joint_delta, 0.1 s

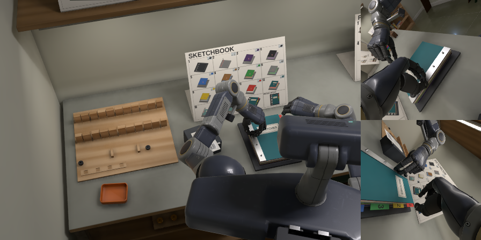R joints 2 49 -19 42 78 -61 -98, 659 27 97, 38 41 -83, 4 89 45, 9, tips 15 30 124, 15 64 126, 6 44 74, -10 40 66, -21 39 60. L joints 25 56 -48 47 75 -86 -82, 578 154 61, 0 0 -100, 0 100 0, 13, tips 21 -34 124, 25 -61 126, 5 -61 125, -10 -41 59, -22 -40 54. Torso joints 602. Base. Camera -494 141 1422, 61 18 -77, 23 -97 -4

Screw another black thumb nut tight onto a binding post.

Rt500500500i500500500m500500500r500500500l500500500 L500501500499500499499506t499503500i500497500m500497500r500500500l500500500 B500500500
